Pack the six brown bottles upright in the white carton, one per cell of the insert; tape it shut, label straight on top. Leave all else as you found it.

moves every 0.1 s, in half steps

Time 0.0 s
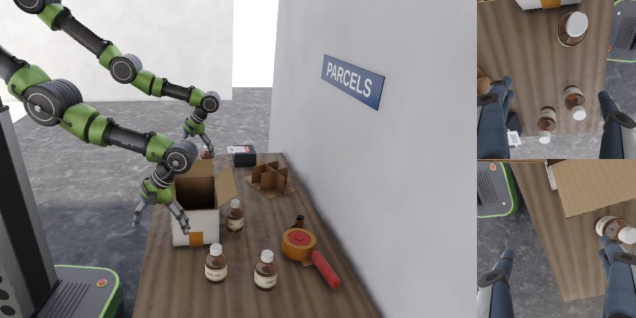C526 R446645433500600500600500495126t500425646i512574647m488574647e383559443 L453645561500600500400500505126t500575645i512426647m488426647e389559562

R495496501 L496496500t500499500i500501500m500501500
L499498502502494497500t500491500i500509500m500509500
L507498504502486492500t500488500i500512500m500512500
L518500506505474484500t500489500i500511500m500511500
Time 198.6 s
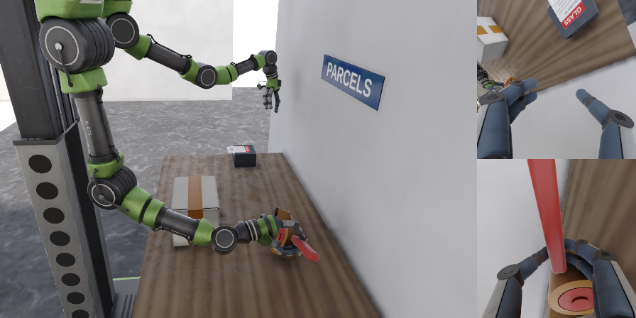C526 R548662440586549516457585468016t500484646i512517646m488517645e412618441 L539613629499586450555542572060t500539646i512462647m488462647e458570597

R541536506494500553500
R545528506493500559500t500525488i500480491m500478490
R545524503492500560500
R546522502492502560500
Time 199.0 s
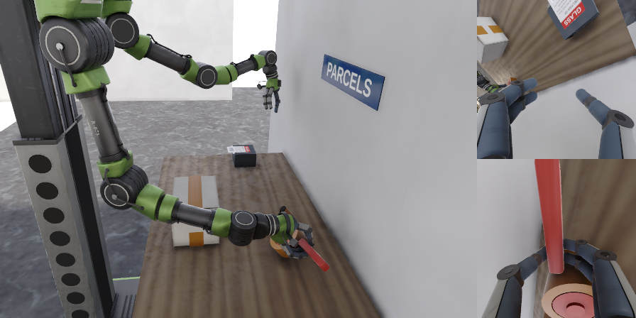C526 R554667442569571515437569465016t500483646i512516645m488516645e421617440 L539613629499586450555542572060t500539646i512462647m488462647e458570597

R545524499492502560500
R542528499491502562500
R540532498492502565500
R533532499492502560500t500526487i500481492m500480491
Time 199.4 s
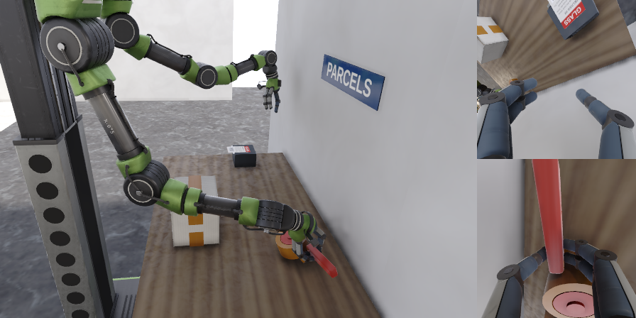C526 R561673443539592510416540462016t500483646i512516645m488516645e437612439 L539613629499587450555542572060t500539646i512462647m488462647e458570597

R529530499492502556500
R522526499493502551500
R519524500493502547500
R513520501494500541500
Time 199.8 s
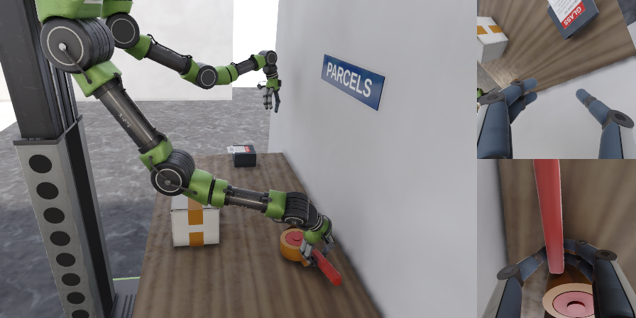C526 R565679442512599506409513462016t500483646i512516645m488516645e456603438 L539613629499587450555542572060t500539646i512462647m488462647e458570597

R511516502497500533500
R504508500498500522500
hold
R498498499498500503500
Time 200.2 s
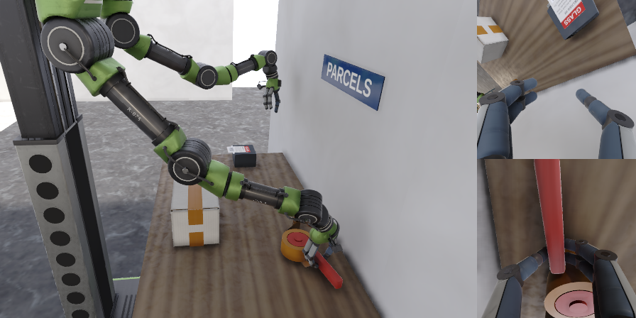C526 R566680443500600505408502462016t500484646i512517646m488517645e467595438 L539613629499586450555542572060t500539646i512462647m488462647e458570597

hold
hold
R498498499500500500500
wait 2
R497500498t500519491i500485494m500484494 Lt500496500i500504500m500504500
